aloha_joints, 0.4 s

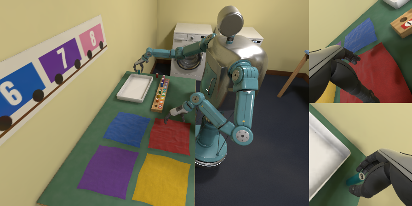R joints 53 36 -23 55 34 -57 12, 647 -468 48, 0 0 -100, 96 -26 0, 37, tips 15 21 124, 21 73 126, 4 73 126. L joints 13 47 -24 138 21 -87 47, 402 242 83, 0 0 -100, -100 0 0, 96, tips 15 12 123, 21 -106 124, 4 -106 125. Torso joints 287. Base. Camera 576 897 818, -5 -75 -66, -100 6 1
[0.231, 0.822, -0.421, 2.415, 0.360, -1.513, 0.823, 1.00, 0.015, 0.012, 0.123, 0.021, -0.106, 0.124, 0.004, -0.106, 0.125, 0.921, 0.635, -0.394, 0.955, 0.597, -0.998, 0.208, 0.39, 0.015, 0.021, 0.124, 0.021, 0.073, 0.126, 0.004, 0.073, 0.126, 0.287, 0.000, 0.000, 0.000]

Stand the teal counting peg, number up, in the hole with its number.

[0.231, 0.822, -0.421, 2.415, 0.360, -1.513, 0.823, 1.00, 0.015, 0.012, 0.123, 0.021, -0.106, 0.124, 0.004, -0.106, 0.125, 0.920, 0.630, -0.395, 0.946, 0.594, -0.990, 0.207, 0.39, 0.015, 0.021, 0.124, 0.021, 0.073, 0.126, 0.004, 0.073, 0.126, 0.287, 0.000, 0.000, 0.000]
